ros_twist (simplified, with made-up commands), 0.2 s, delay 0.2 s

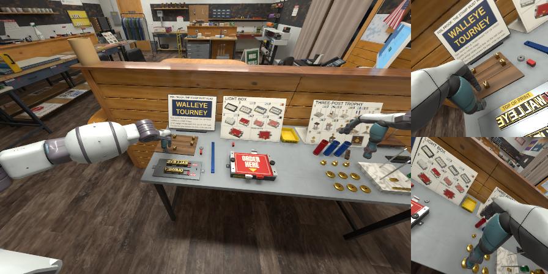R 620 -559 292, 0 0 -100, 100 0 0, 119, tips 21 -14 152, 30 130 154, 6 130 155. L 682 310 77, -1 0 -100, -100 -1 1, 15, tips 21 -33 153, 23 -83 155, 8 -54 93. Base. Head 7 42. Camera 134 10 688, 74 9 -67, 12 -99 0

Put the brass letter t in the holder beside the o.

right_twist: {linear: {x: 0.000, y: 0.000, z: 0.000}, angular: {x: 0.00, y: 0.00, z: 0.00}}
right_gripper: {position: 0.119}
right_thumb: {thumb_x: 0.000, thumb_y: 0.000, thumb_z: 0.000}
right_index: {index_x: 0.000, index_y: 0.000, index_z: 0.000}
right_middle: {middle_x: 0.000, middle_y: 0.000, middle_z: 0.000}
left_twist: {linear: {x: 0.067, y: 0.066, z: -0.034}, angular: {x: 0.00, y: 0.00, z: 0.00}}
left_gripper: {position: 0.015}
left_thumb: {thumb_x: 0.000, thumb_y: 0.000, thumb_z: 0.000}
left_index: {index_x: 0.000, index_y: 0.000, index_z: 0.000}
left_middle: {middle_x: 0.000, middle_y: 0.000, middle_z: 0.000}
cmd_vel: {linear: {x: 0.000, y: 0.000}, angular: {z: 0.00}}
head: {pan: 0.00, tilt: 0.00}
